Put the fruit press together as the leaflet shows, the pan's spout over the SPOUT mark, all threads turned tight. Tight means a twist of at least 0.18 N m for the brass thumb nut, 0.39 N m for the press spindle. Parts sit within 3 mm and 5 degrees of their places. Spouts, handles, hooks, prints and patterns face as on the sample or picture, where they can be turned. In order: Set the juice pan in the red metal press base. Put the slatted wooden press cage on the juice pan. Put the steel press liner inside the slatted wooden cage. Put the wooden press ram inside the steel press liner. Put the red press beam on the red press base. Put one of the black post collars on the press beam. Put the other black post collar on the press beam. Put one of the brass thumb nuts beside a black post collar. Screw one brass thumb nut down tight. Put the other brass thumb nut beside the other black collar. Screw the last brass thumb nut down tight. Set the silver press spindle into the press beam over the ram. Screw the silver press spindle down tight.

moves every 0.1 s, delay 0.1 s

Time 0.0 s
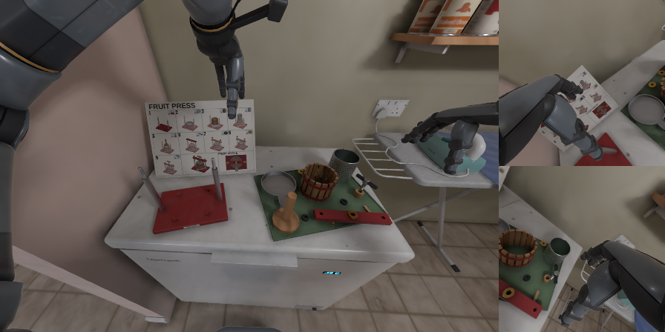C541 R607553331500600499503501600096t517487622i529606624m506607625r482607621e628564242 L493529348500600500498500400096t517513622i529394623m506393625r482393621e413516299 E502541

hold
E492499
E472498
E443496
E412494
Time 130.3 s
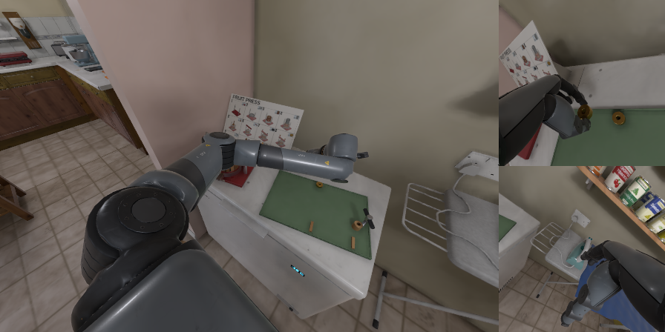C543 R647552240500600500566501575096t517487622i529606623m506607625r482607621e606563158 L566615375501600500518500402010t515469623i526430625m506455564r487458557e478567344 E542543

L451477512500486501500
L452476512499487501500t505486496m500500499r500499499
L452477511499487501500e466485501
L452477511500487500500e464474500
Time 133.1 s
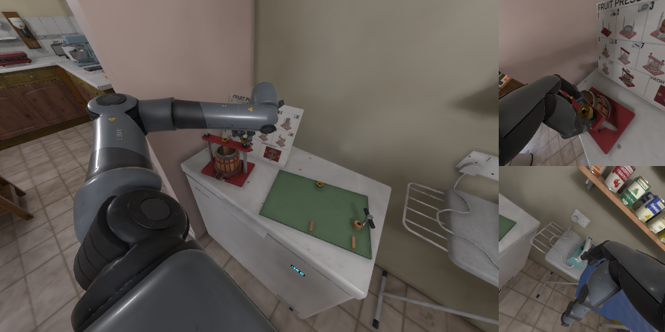C543 R647552240500600500566501575096t517487622i529606623m506607625r482607621e606563158 L496590391500600500573500431010t517469623i526430625m506455563r486457556e430540337 E542543

L499505500
L499505500
L499500500
hold
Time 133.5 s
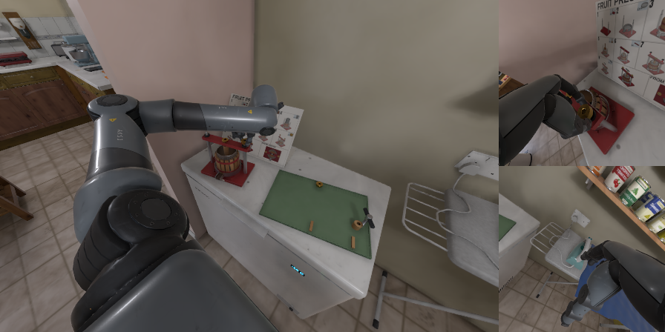C543 R647552240500600500566501575096t517487622i529606623m506607625r482607621e606563159 L496592391500600500573500431010t517469623i526430625m506455563r486457556e430540337 E542543

Lt502486496
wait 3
Lt502488497i499512497
Lt501495499i500505499
Lt500501500i500499500
Lt500501500
Lt500501500i500498500
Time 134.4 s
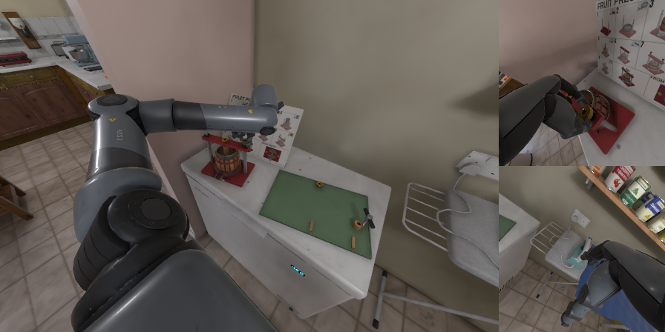C543 R647552240500600500566501575096t517487622i529606623m506607625r482607621e606563159 L495591391500600500573500431012t517471624i526429625m506455563r486457556e430540337 E542543

Lt500502500i500498500
Lt500505500i500495500m500500501r500500501
Lt500512500i500494500m500501505r500501505
Lt500510500i500497500m500502507
Lt500506500i500501500m500501507r500501505
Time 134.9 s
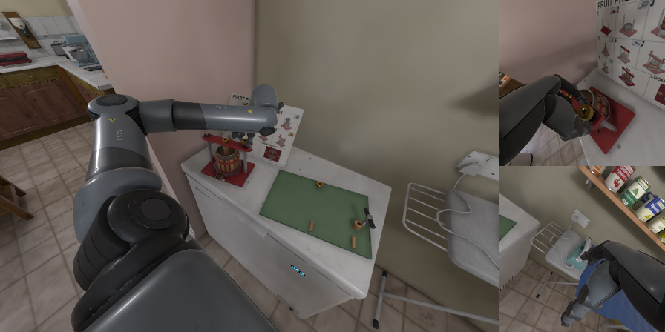C543 R647552240500600500566501575096t517487622i529606623m506607625r482607621e606563158 L495591391500600500573500431020t517476624i526424625m506456565r486457557e430540337 E542543

Li500502500m500500506r500501505
Lm500499505r500501505
Lr500501504
hold
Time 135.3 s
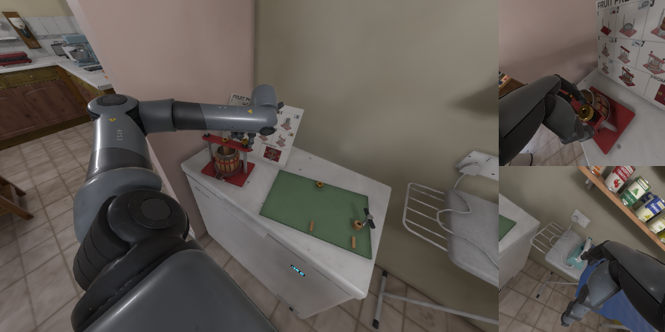C543 R647552240500600500566501575096t517487622i529606623m506607625r482607621e606563158 L495591391500600500573500431025t517483624i526425625m506457573r487459564e430540337 E542543

hold
L506500499
L513499498
L519500498
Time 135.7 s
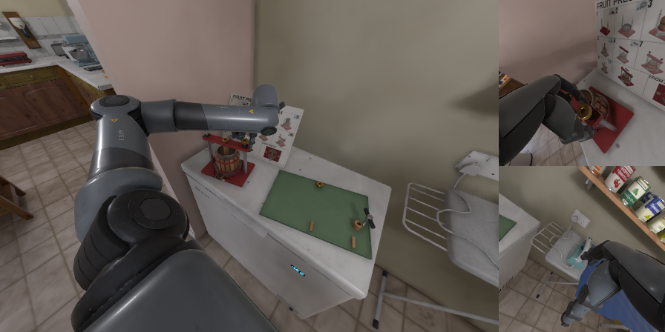C543 R647551240500600500566501575096t517487622i529606623m506607625r482607621e606563159 L497591390500600500573500431026t517483624i526424625m506456575r487460566e431541337 E542543

L521500496
L517500488500501500500
L508500481i499504500
L495500479i500501500
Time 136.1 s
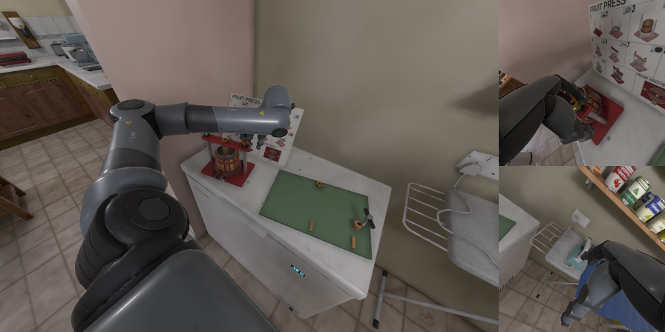C543 R647552240500600499566501575096t517487622i529606623m506607625r482607621e606562158 L505591387500600500572500431026t517483624i526424625m506456575r487460566e436544340 E542543

L484501480i500501500
L476502488
L473502499i500496500
L480502512i500494501
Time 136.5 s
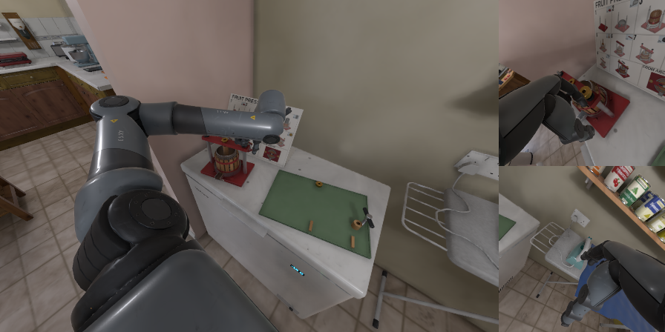C543 R647552240500600500566501575096t517487622i529606623m506607625r482607621e606563159 L499591381500600500572500430024t517483624i526429624m506456575r487460566e430541338 E542543

R500500503 L491501520
R501501501 L505500521i500499500
L516500519
R501500498 L522499511
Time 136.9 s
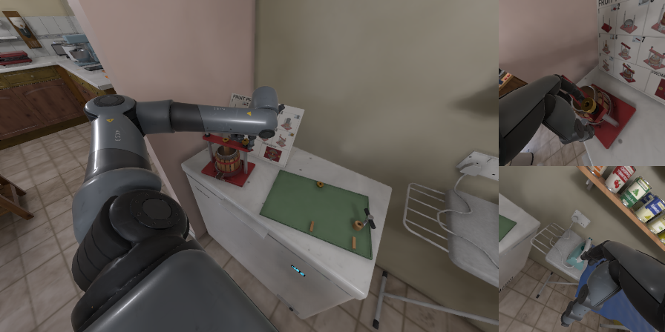C543 R647551240500600500566501575096t517487622i529606623m506607625r482607621e607563158 L497592388500600499572500431027t517482624i526421625m506456575r487460566e429540336 E542543

L524500501
L519500490i499505500e511503506
L509500482i499505500e503494501
L496499479i500501500e491486495
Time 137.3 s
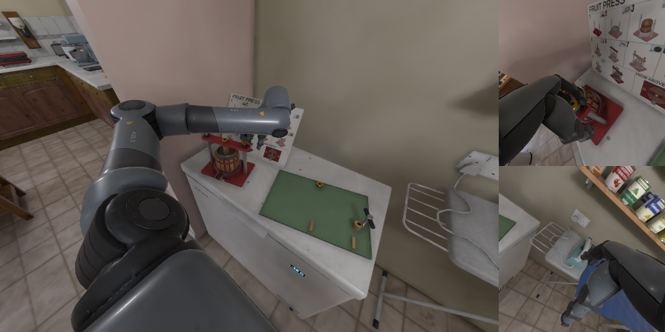C543 R647552240500600499566501575096t517487622i529606623m506607625r482607621e606563158 L505592387500600499572500431026t517483624i526425625m506456575r487460566e436545340 E542543

R499499501 L485500480
L477502487i500497500
L474502498
R498499502 L479502510i500494501
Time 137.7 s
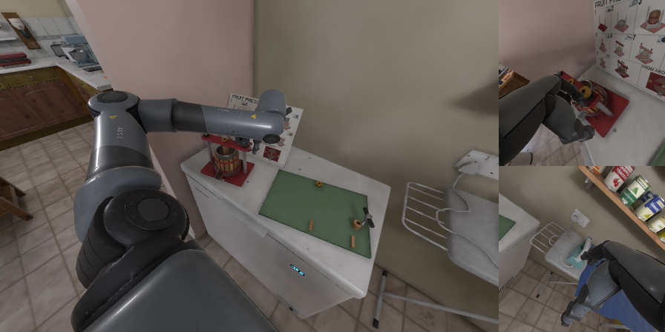C543 R647551240499600500566501575096t517487622i529606623m506607625r482607621e606562159 L499591381500600500572500430024t517483624i526429624m506456575r487460566e430539338 E542543

L489501519i500493501
R501501501 L503501522i500498500
L514500520
L521499511
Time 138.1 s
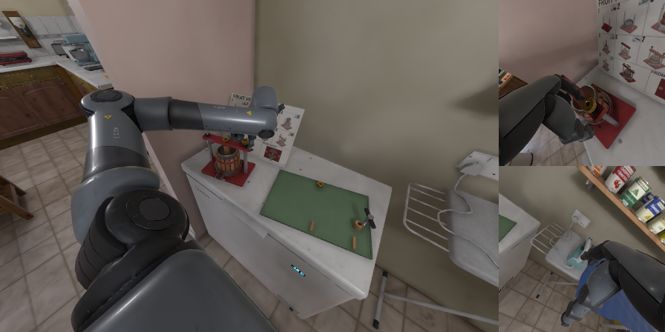C543 R647551240500600500566501575096t517487622i529606623m506607625r482607621e607562158 L496591388500600499572500431028t517482624i526421625m506456575r487460566e429538336 E542543

R501500498 L524499502i500504500
L519500491
L511500483i499505499
L498499479i500503499
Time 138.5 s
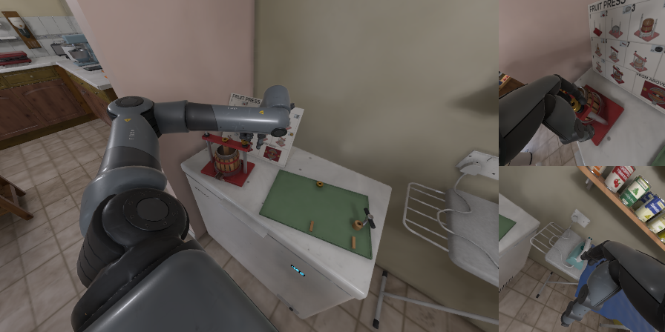C543 R647551240500600499566501575096t517487622i529606623m506607625r482607621e606562158 L504591387500600499572500431026t517483624i526424625m506456575r487460566e436543340 E542543

R498499501 L486500479
R498499501 L477501486
L475502496i500497501
L479502509i500495501
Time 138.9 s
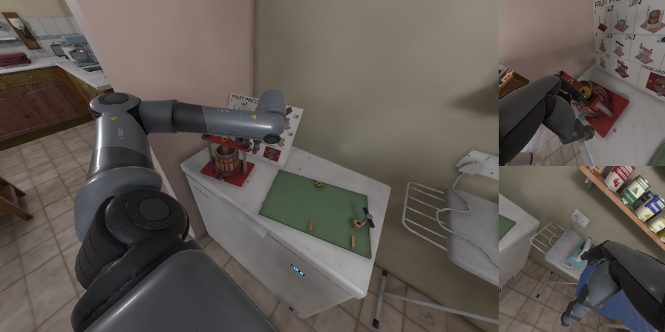C543 R647551240499600500566501575096t517487622i529606623m506607625r482607621e606562159 L499591381500600500572500430023t517483624i526430624m506456575r487460566e431540338 E542543

R500500502 L488501518i500495501
L502500521
L513500520
L521500514
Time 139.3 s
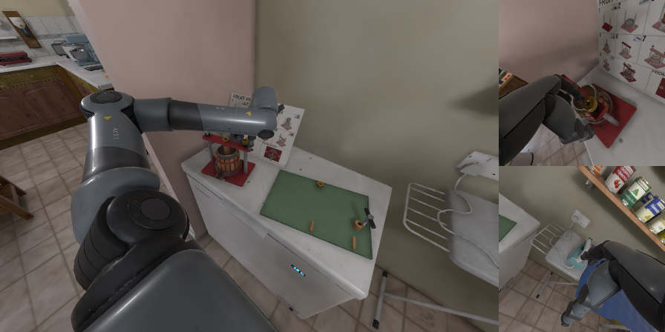C543 R647551240500600500566501575096t517487622i529606623m506607625r482607621e607562159 L496591387500600499573500431027t517482624i526422625m506456575r487460566e429538336 E542543

R501501499 L525500505e521510512
L521500492i499504500e515506508
R500500498 L512499483i499504500e506503503
L498500479i500501500e495497497
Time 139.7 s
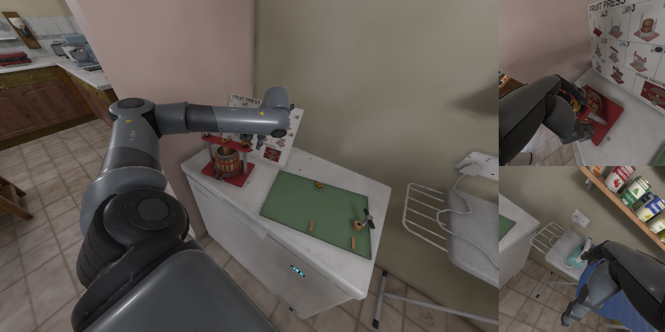C543 R647552240500600499566501575096t517487622i529606623m506607625r482607621e606563158 L504592387500600499572500431026t517482624i526424625m506456575r487460566e436543340 E542543

R499499500 L487501479e486491492
L478501486
R498499501 L474502495
R497499502 L477502507i500494500
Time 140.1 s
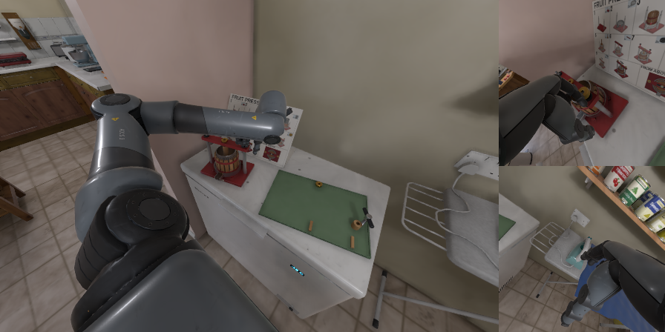C543 R647552240499600500566501575096t517487622i529606623m506607625r482607621e606563159 L499592381500600500572500430023t517482624i526430625m506456575r487460566e431540338 E542543

L486501517i500493500
L500501522i500497500
R502501500 L512500521i500501500
L520499513
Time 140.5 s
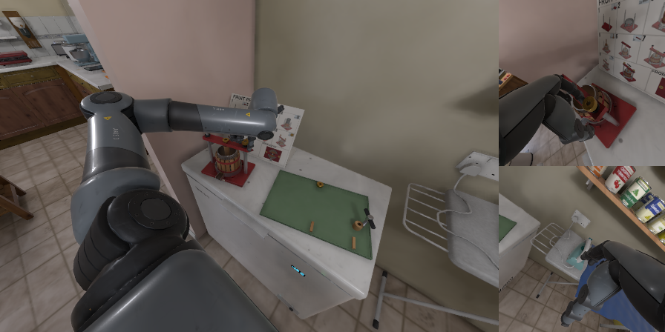C543 R647552240500600500566501575096t517487622i529606623m506607625r482607621e607563158 L496592387500600499572499431027t517482624i526422625m506456575r487460566e429538336 E542543

R501500498 L524499504
L521500493i499505500
L514500484i499506500
L501500479
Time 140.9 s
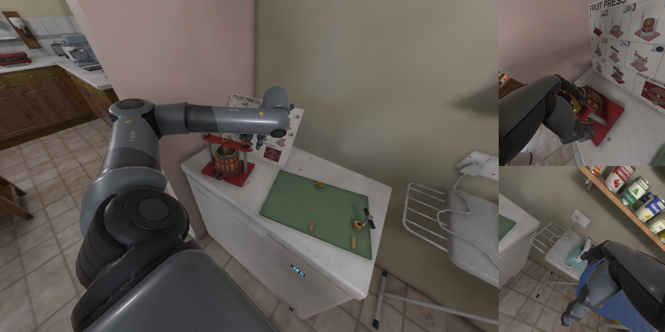C543 R647552240500600499566501575096t517487622i529606623m506607625r482607621e606563158 L504592388500600499572500431026t517482624i526424625m506456575r487460566e436544340 E542543

R499500500 L489500479
L479500485
L475501493i500497500
R498499502 L477502506i500495500
